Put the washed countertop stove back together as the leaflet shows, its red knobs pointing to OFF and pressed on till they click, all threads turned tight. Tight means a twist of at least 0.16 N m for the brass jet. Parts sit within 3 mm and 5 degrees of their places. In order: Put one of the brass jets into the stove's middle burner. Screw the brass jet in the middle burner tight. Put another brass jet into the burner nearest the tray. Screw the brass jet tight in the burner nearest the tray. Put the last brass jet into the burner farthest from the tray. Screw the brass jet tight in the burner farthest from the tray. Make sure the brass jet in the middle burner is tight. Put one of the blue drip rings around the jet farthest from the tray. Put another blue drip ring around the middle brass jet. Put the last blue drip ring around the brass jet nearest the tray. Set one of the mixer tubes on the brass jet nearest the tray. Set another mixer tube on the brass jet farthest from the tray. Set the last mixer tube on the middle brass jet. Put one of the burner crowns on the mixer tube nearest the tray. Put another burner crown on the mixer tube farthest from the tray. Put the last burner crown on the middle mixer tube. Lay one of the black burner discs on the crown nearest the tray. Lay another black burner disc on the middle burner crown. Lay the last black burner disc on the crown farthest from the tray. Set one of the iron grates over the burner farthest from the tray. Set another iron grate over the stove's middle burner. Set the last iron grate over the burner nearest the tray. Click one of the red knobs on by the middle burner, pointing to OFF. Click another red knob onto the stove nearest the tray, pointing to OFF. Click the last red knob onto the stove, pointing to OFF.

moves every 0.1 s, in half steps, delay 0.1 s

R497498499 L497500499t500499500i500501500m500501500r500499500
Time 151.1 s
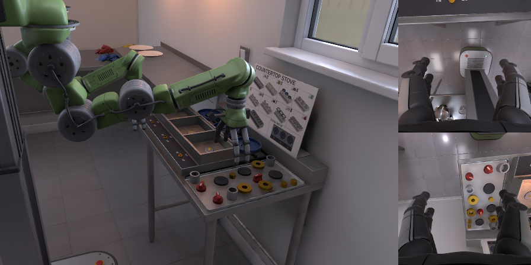C525 R533625482500600500462500593126t518426647i518574647m482574647r482426647e459580467 L440640566500600500537500407126t518574647i518426647m482426647r482574647e369603548

R500498500t500506500i500494500m500494500r500506500 L497500507500498500500t500494500i500506500m500506500r500494500
R500500500t500512500i500489500m500489500r500511500 L499502517500494500500t500488500i500512500m500512500r500488500
R503502501i500489500m500489500r500511500 L498506537500486500500t500488500i500512500m500512500r500488500
R503504501t500509499i500489499m500489499r500511499 L493510558500476500500t500491500i500511500m500511500r500489500
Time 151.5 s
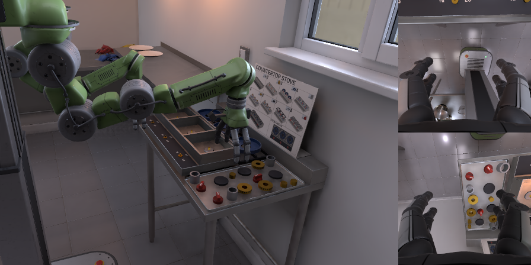C525 R534625482500600500462500593109t518438647i518563647m482563647r482437647e460580467 L440641571500600500544500410108t518562647i518438647m482438647r482562647e371604548

R504506502t500506500i500489500m500489500r500511500 L483514576500470500500t500494500i500511500m500511500r500489500
R503510501500502500500t500505500i500489500m500489500r500511500 L478512575502470499500t500495500i500511500m500511500r500489500
R501508502t500506500i500488500m500488500r500512500 L483508547502482499500t500495500i500511500m500511500r500489500
R500504500t500507500i500489500m500489500r500511500 Lt500494500i500511500m500511500r500489500
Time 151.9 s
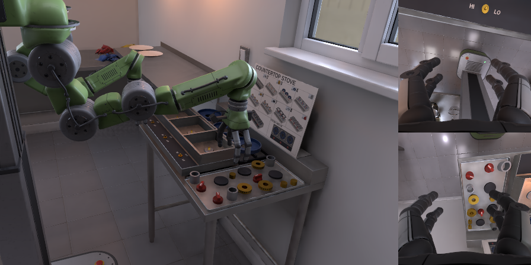C525 R535627482499600500463500593091t518444647i518551647m482551647r482449647e461581468 L437643583500600499558499419091t518556647i518449647m482449647r482551647e372606549

Rt500508500i500489500m500489500r500511500 Lt500493500i500511500m500511500r500489500
Rt500508500i500488500m500488500r500512500 Lt500492500i500510500m500510500r500490500
Rt500508500i500488500m500488500r500512500 L497498499t500491500i500505500m500505500r500495500
Rt500509500i500488500m500488500r500512500 Lt500491500i500503500m500503500r500497500
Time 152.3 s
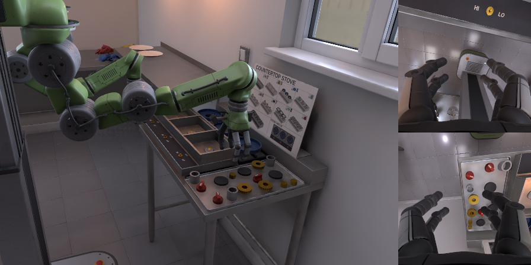C525 R535627482500600500463500593068t518454647i518538647m482538647r482462647e461581468 L437643583500600500558500418070t518547647i518460647m482460647r482540647e372606549

R496498501t500509500i500488500m500488500r500512500 Lt500496500
Rt500510500i500488500m500488500r500512500 Lt500494500i500515498m500515498r500485498
Rt500512500i500487500m500487500r500513500 Lt500498500i500501500m500501500r500499500
Rt500512500i500489500m500489500r500511500 Lt500494499i500507499m500507499r500493499
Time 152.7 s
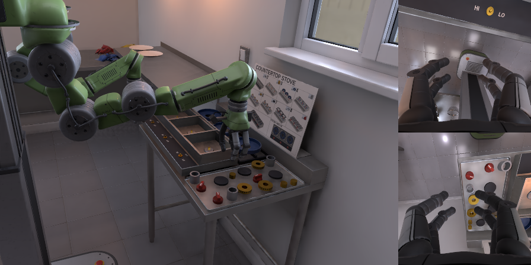C525 R534627482500600500463500593042t518466647i518524647m482524647r482476647e461581468 L437643583500600500558500418055t518540647i518468646m482468646r482532646e372606549

R497498499t500512500i500494500m500494500r500506500 Lt500498500i500493501m500493501r500507501
Rt500512500i500496500m500496500r500504500 Lt500499500
Rt500502500i500496499m500496499r500504499 Li500495500m500495500r500505500
R497498499t500509497i500484494m500484494r500516494
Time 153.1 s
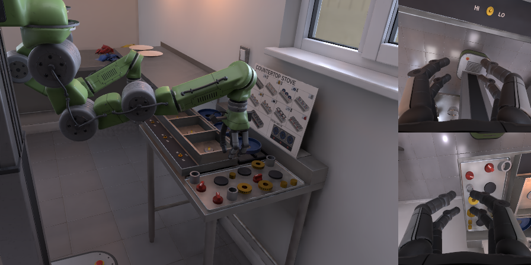C525 R534627482500600500463500593021t518479647i518517647m482517647r482483647e461581468 L437643583500600500558500418059t518538647i518463647m482463647r482537647e372606549

Rt500503500i500499500m500499500r500501500
R500506500t500506498i500494498m500494498r500506498 L505500504
R504518499t500513496i500486494m500486494r500514494 L517500511
R507542500t500499500i500504501m500504501r500496501 L537502523500498500500
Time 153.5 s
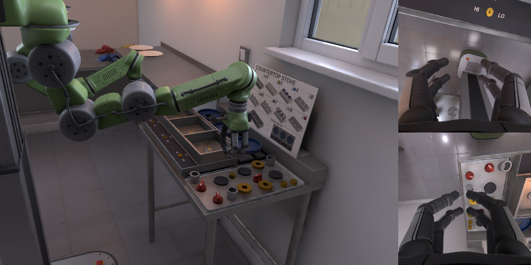C525 R535629482500600500463500593000t518489644i518504642m482506643r482494643e461582468 L439643585500600500558500419060t518538647i518462646m482462646r482538646e374606550

R507572500499500498500t500498502i500509503m500509503r500491503e503518501 L560506539e565510536
R504596502m500510503e496508501 L564512556500494500500e571508542
R501608502 L551516572502488499500e561502541
R498606501e494532499 L514516587502480499500e536496536
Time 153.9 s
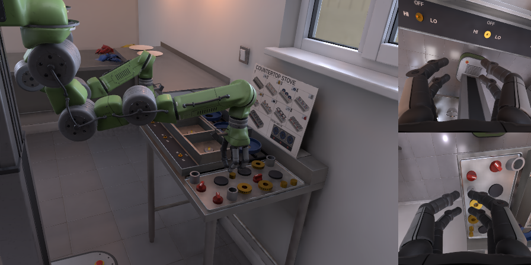C525 R537650482499600499463500593016t518484646i518516647m482516646r482484647e461586468 L451647597499600500563500422060t518538647i518462646m482462646r482538646e387606558

R494594499 L476516593501472497500e514502532
R497564499 L442510594501468497500
R494546499 L420512585502466499500
R497520499 L409508575503464501500
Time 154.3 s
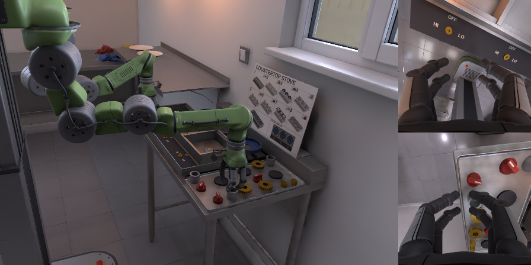C525 R536663483500600500463500593016t518484647i518516647m482516646r482484647e461592468 L439649616500600499579499439060t518538647i518462646m482462646r482538646e387607563

L401508564503464501500
L394506554503464501500
L390506544501464502500
L386504535501464502500
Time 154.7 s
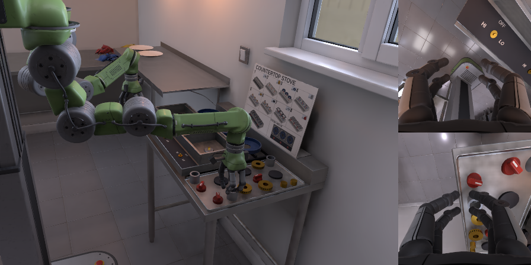C525 R536663483500600500463500593016t518484647i518516647m482516646r482484647e461593468 L421651626500600500591500458060t518538647i518462646m482462646r482538646e381608563

L382504526501464502500
L380502515501464502500
L381502505501462502500
L381502495501462502500
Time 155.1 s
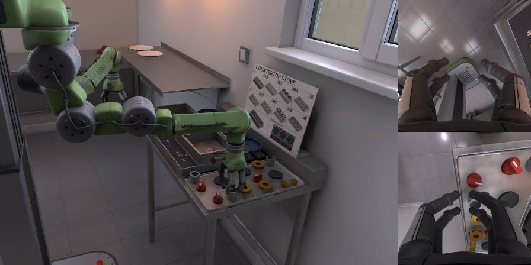C525 R536663483500600500463500593016t518484647i518516647m482516646r482484647e461593468 L397651630501600500599499483060t518538647i518462646m482462646r482538646e375609558

L380502486499462503500
L382502475499460503500
L386502466499460503500
L392500457499460503500
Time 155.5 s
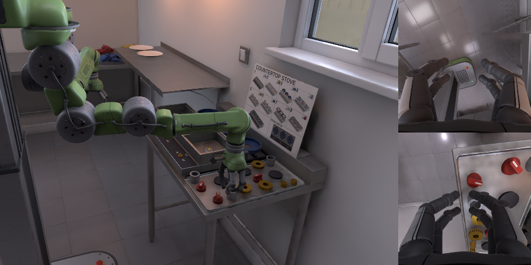C525 R536663483500600500463500593016t518484647i518516647m482516646r482484647e461593468 L370652625501600500599499514060t518538647i518462646m482462646r482538646e373609551

L398500448498460501500
L413500442498464501500
L431500440499468503500
L454500449499476503500
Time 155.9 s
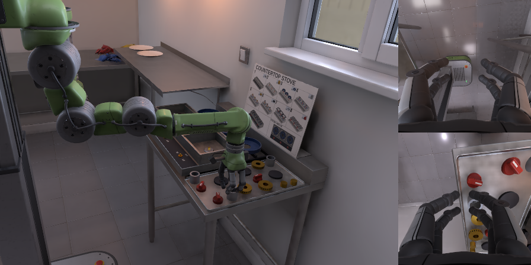C525 R536663482500600500463500593016t518484647i518516647m482516646r482484647e461593468 L355652615501600501593499536060t518538647i518462646m482462646r482538646e374609543

L472500461498484501500
L486500478
L493500490498498501500
hold
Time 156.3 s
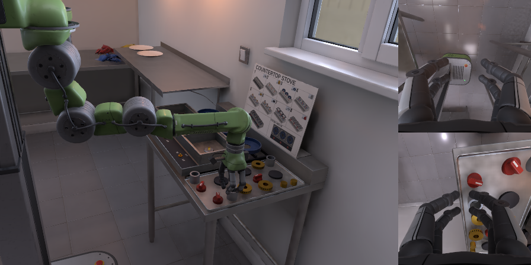C525 R536663482500600500463500593016t518484647i518516647m482516646r482484647e461593468 L352652609500600500590500543060t518538647i518462646m482462646r482538646e376608539

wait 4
L497500499
hold
hold
hold
L497498499 B503500500
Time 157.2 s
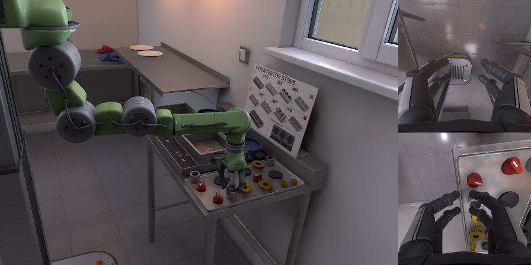C525 R536663482500600500463500593016t518484647i518516647m482516646r482484647e461593468 L351652609500600500590500543060t518538647i518462646m482462646r482538646e376608539

B510500501
R500500500 B521499503
B531499505
B541499506
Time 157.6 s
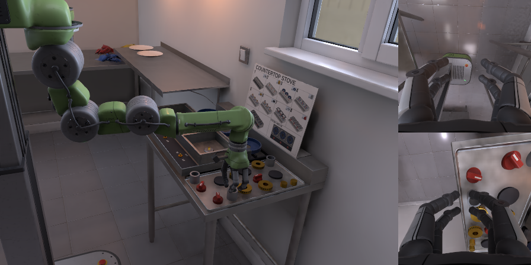C525 R542662486501600500463500593016t518484647i518516647m482516646r482484647e468593471 L356652611501600500590499543060t518538647i518462646m482462646r482538646e383608542

B548499506
B553498507
B555498507
L496500498 B557498508
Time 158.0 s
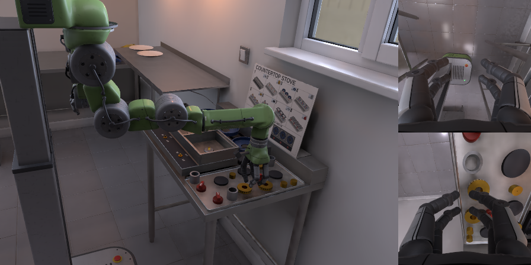C525 R566663499500600500461500592016t518484647i518516647m482516646r482484647e488593480 L378652620500600500589500545060t518538647i518462646m482462646r482538646e402608550

R496498498502502499500 B556499508
B553499507
R497498499500500500500 B548499506
B540498505
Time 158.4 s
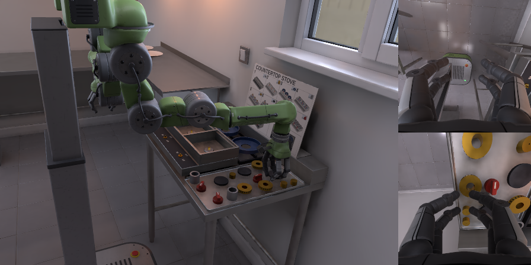C525 R584663509500600500460500591016t518484647i518516647m482516646r482484647e509593490 L393652627500600500588500547060t518538647i518462646m482462646r482538646e421608558

B531499505
B521499503
B511500501
hold
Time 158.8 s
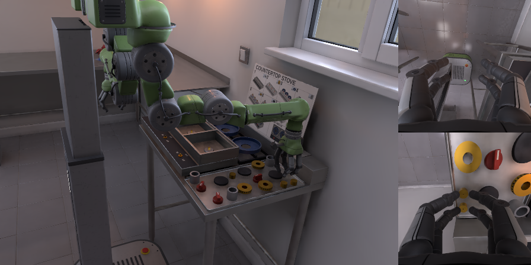C525 R593664514500600500459500591016t518484647i518516647m482516646r482484647e518593495 L401652630500600500588500548060t518538647i518462646m482462646r482538646e430608562

hold
hold
hold
hold
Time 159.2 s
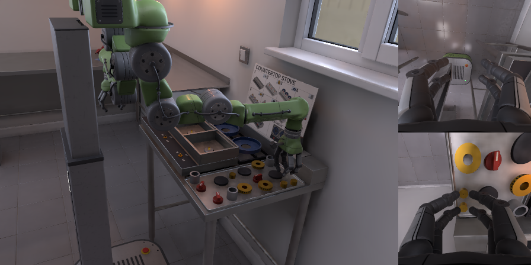C525 R592663514500600500459500591016t518484647i518516647m482516646r482484647e518593495 L400652630500600500588500548060t518538647i518462646m482462646r482538646e430608562

R504508499500496500500
R503516498500494500500e504512499
R502530496500492500500
R502544496500492500500
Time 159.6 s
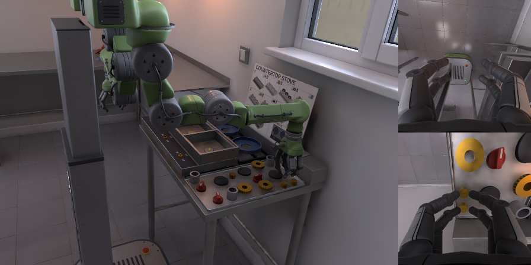C525 R594668514500600500454500589016t518484647i518516647m482516646r482484647e519595495 L401652630500600500588500548060t518538647i518462646m482462646r482538646e430609562

R503548498
R500546500
R500530500
R497518499
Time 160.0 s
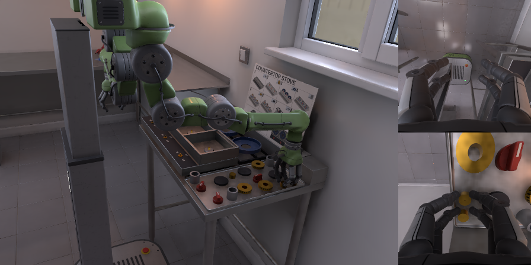C525 R594676514499600500453500588016t518484647i518516647m482516646r482484647e521599495 L401652630500600500588500548060t518538647i518462646m482462646r482538646e430609562

R496506501
R495502503
R496500505
R496502505
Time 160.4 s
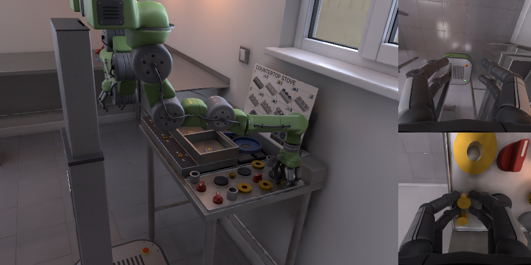C525 R594677514500600500453500588016t518484647i518516647m482516646r482484647e521599495 L401652630500600500588500548060t518538647i518462646m482462646r482538646e430609562

R496504505
R497506502
R498506501
R497506499
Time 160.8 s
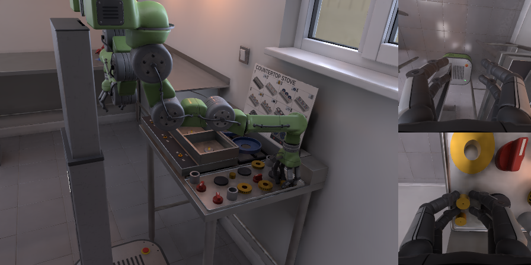C525 R594677515500600500453500588016t518484647i518516646m482516646r482484647e521600496 L401652630500600500588500548060t518538647i518462646m482462646r482538646e430609562

hold
Rt500503500i500498500m500498500r500503500
Rt500505500i500496500m500496500r500505500
hold
Rt500505500i500496500m500496500r500505500
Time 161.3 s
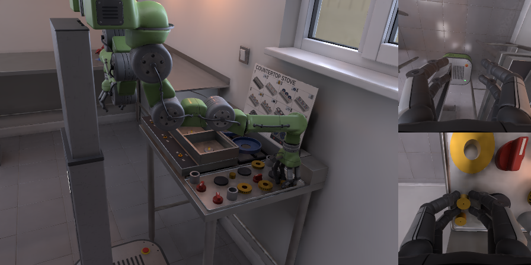C525 R594677515500600500453500588011t518487647i518514646m482514646r482486646e521600496 L401652630500600500588500548060t518538647i518462646m482462646r482538646e430609562

Rt500505500i500496500m500496500r500505500
Rt500505500i500496500m500496500r500505500
Rt500505500i500496500m500496500r500505500
Rt500505500i500496500m500496500r500505500
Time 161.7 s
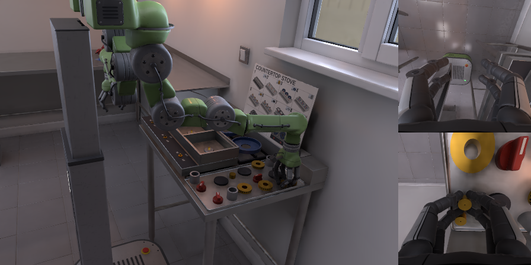C525 R594677515500600500453501588002t518492647i518510646m482510646r482492646e521600496 L401652630500600500588500548060t518538647i518462646m482462646r482538646e430609562

Rt500501500i500495500m500495500
Rt500501499i500499499m500498499r500502499
Rt500504498i500494497m500494497r500506497
Rt500508496i500491495m500491495r500511494
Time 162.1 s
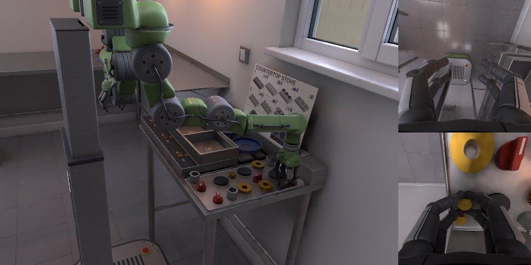C525 R594677515500600500453500588000t519493647i518508647m482508647r482493647e521600496 L401652630500600500588500548060t518538647i518462646m482462646r482538646e430609562

Rr500510496
Rr500509496
hold
hold
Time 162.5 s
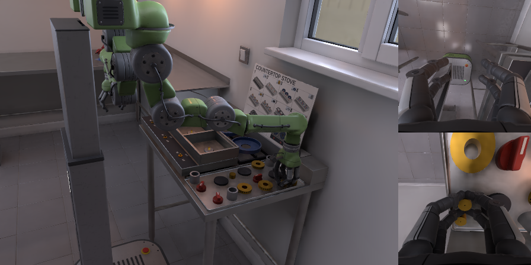C525 R594678515500600500453501588000t519495646i518507646m482507646r482495646e521600496 L401652630500600500588500548060t518538647i518462646m482462646r482538646e430609562

R494492499
R494474502501496502500
R484446513500480500500
R469426526500462500500
R450426543500438500500
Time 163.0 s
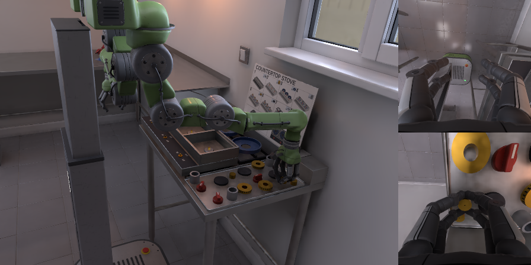C525 R591669518500600500442500581000t519495646i518507646m482507646r482495646e517597496 L401652630500600500588500548060t518538647i518462646m482462646r482538646e430609562

R437438557500420500500
R430454564499410503500
R428466565499408503500
R428474565499408503500
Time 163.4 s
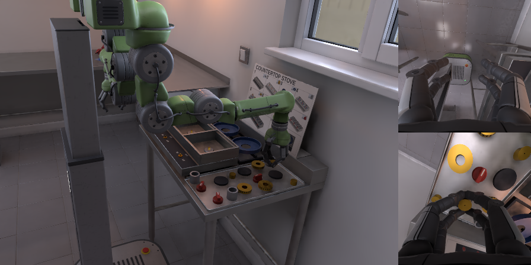C525 R579659528500600500409500542000t519495646i518507646m482507646r482495646e507593499 L401652630500600500588500548060t518538647i518462646m482462646r482538646e430609562

R430480564498408501500
R430482564501408502500
R430484564501408502500
R430488564501408502500
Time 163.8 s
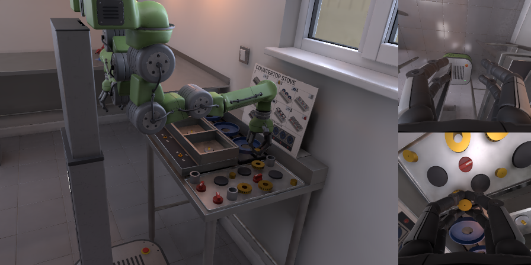C525 R565655542500600500403500477000t519495646i518507646m482507646r482495646e498591502 L401652630500600500588500548060t518538647i518462646m482462646r482538646e430609562

R430490564498408501500
R428492562498408501500
R428492562501408502500
R428494562501410502500
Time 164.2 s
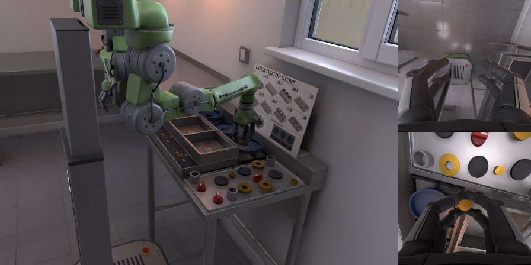C525 R551653555500600499437499422000t519495646i518507646m482507646r482495646e492592505 L401652630500600500588500548060t518538647i518462646m482462646r482538646e430609562

R430494561501410502500
R431496563501408502500
R431496563501408502500
R428498562500410500500
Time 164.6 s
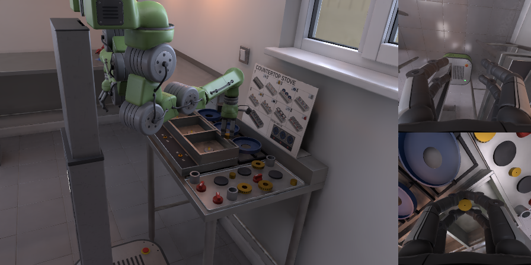C525 R535652570500600499506499400000t519495646i518507646m482507646r482495646e488591509 L401652630500600500588500548060t518538647i518462646m482462646r482538646e430609562

R430498561501410502500
R431498563501410502500
R431500563503410501500
R428504562503410501500
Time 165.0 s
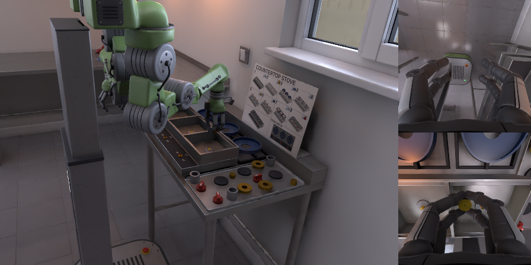C525 R522652582501600499559499419000t519495646i518507646m482507646r482495646e485589516 L401652630500600500588500548060t518538647i518462646m482462646r482538646e430609562

R430506561501408502500
R430510561500408500500
R433514559503412501500
R442526550503426501500
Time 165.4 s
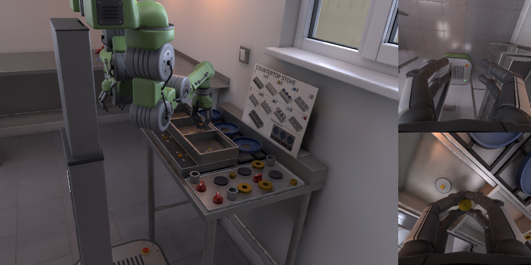C525 R508654595501600499596499472000t519495646i518507646m482507646r482495646e482588524 L401652630500600500588500548060t518538647i518462646m482462646r482538646e430609562

R456534539503442501500
R473534521501466502500
R492528506503486501500
R499516498
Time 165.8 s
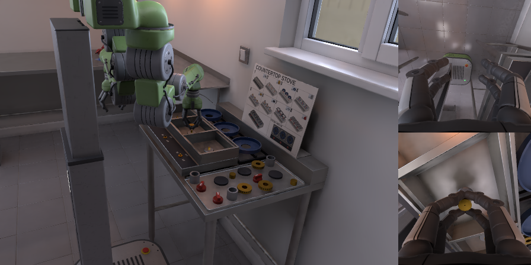C525 R500661603500600499600500508000t519495646i518507646m482507646r482495646e480590529 L401652631500600500588500548060t518538647i518462646m482462646r482538646e430609562

hold
hold
hold
hold
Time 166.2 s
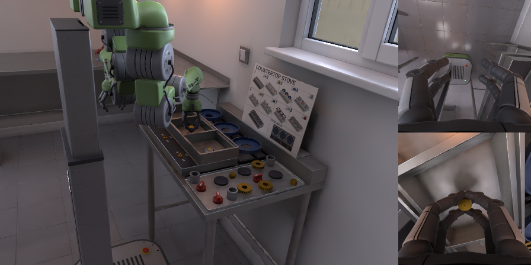C525 R500663603501600501600499508000t519495646i518507646m482507646r482495646e480590528 L401652630500600500588500548060t518538647i518462646m482462646r482538646e430609562

hold
hold
R501498494
hold
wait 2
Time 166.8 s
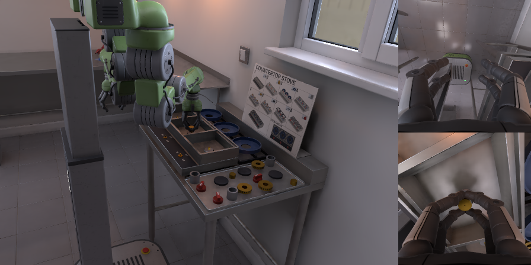C525 R500663602501600501600499508000t519495646i518507646m482507646r482495646e480590528 L401652630500600500588500548060t518538647i518462646m482462646r482538646e430609562

hold
R501500497
R502500496e501506502
R502502496e501514502 Le500500500
R501506497e501516502 Le500498500
R501510497
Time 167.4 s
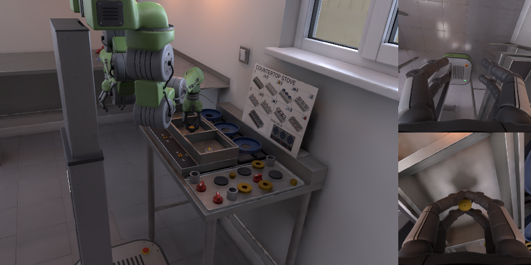C525 R501664602501600500600499508000t519495646i518507646m482507646r482495646e480593528 L401652630500600500588500548060t518538647i518462646m482462646r482538646e430609562

R499508498500500500500
hold
hold
R499500498500528500500
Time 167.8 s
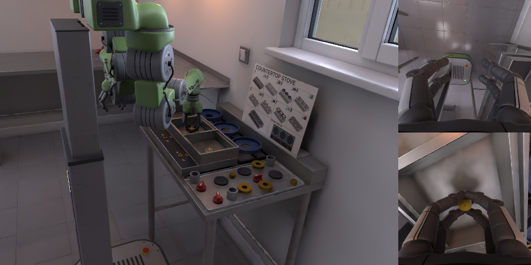C525 R501665602501600500600499508000t519495646i518507646m482507646r482495646e480593528 L401652630500600500588500548060t518538647i518462646m482462646r482538646e430609562

R499500498500558500500t500505498i500493497m500492497r500508497
R499500498500584500500
R501500497500602500500i500492497
R501500497500612500500t500507497i500491496m500490495r500509495
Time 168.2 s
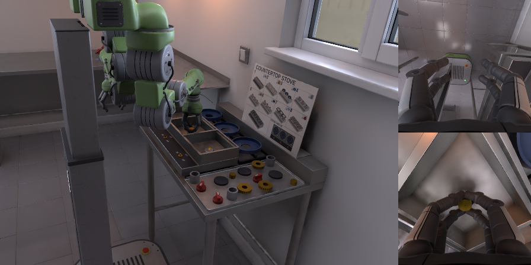C525 R501665602500600500589500455000t519495646i518507645m482507646r482495646e480596528 L401652630500600500588500548060t518538647i518462646m482462646r482538646e430609562

R501500497500614500500i500489496m500488495r500511495
R499500498500614500500t500508496i500489495m500488494r500511494
R501500497500614500500
R501500497500614500500
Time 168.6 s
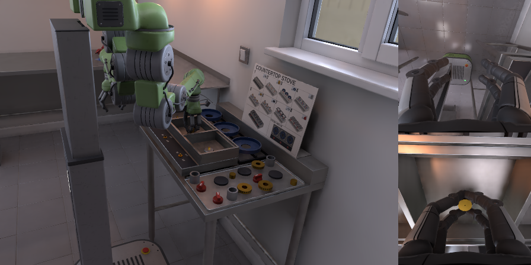C525 R501665602500600499528499404000t519495646i518506646m482507646r482496645e481600528 L401652630500600500588500548060t518538647i518462646m482462646r482538646e430609562

R499500496500614500500r500511495
R499500498499614498500
R499500498499614498500
R499498498500614500500
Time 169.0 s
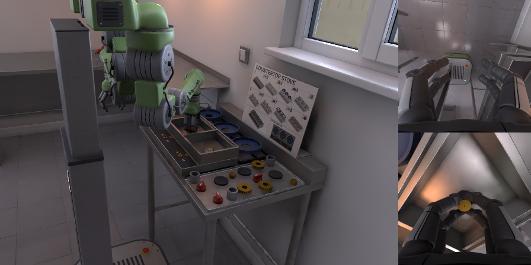C525 R501665602500600499449499414000t519497645i518503644m482507646r482496645e481604528 L401652630500600500588500548060t518538647i518462646m482462646r482538646e430609562

R499498498502614499500
R501500497500614500500
R501500497500614500500
R501498497500614500500
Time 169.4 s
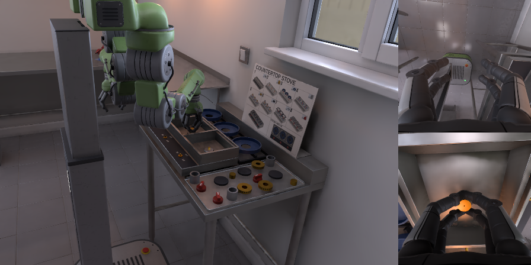C525 R501665602499600500403499478000t519497645i518503644m482507646r482496645e481608528 L401652630500600500588500548060t518538647i518462646m482462646r482538646e430609562

R501498497500614500500
R499500498500614500500
R498500497500614500500
R499498496500612500500
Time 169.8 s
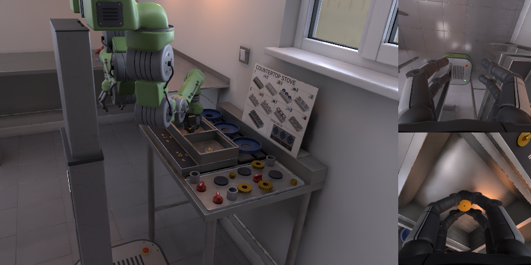C525 R501665602500600500417500556000t519497645i518503644m482507646r482496645e481611528 L401652630500600500588500548060t518538647i518462646m482462646r482538646e430609562

R499500496500614500500
R498500497500614500500
R498500497500614500500
R498498497501614502500
